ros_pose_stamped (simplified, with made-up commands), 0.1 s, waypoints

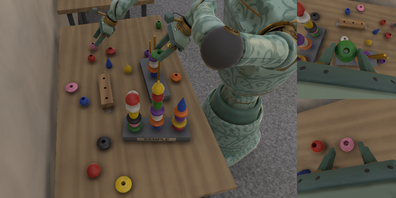R 749 -251 55, 64 10 -76, 16 -99 0, 60. L 452 104 255, 64 2 -76, 2 -100 -1, 56. Base. Camera 529 777 826, -3 -62 -78, -100 6 0
right_pose: {position: {x: 0.7486, y: -0.2515, z: 0.0554}, orientation: {x: -0.937, y: -0.073, z: -0.342, w: 0.029}}
right_gripper: {position: 0.0596}
left_pose: {position: {x: 0.4523, y: 0.1036, z: 0.2552}, orientation: {x: -0.939, y: -0.009, z: -0.343, w: 0.009}}
left_gripper: {position: 0.0555}
base: {forward: 0.0000, left: 0.0000, turn_left: 0.000}

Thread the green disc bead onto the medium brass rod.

right_pose: {position: {x: 0.7480, y: -0.2507, z: 0.0566}, orientation: {x: -0.937, y: -0.077, z: -0.340, w: 0.027}}
left_pose: {position: {x: 0.4509, y: 0.0930, z: 0.2421}, orientation: {x: -0.939, y: -0.030, z: -0.342, w: 0.013}}
left_gripper: {position: 0.0521}
base: {forward: 0.0002, left: 0.0003, turn_left: 0.000}
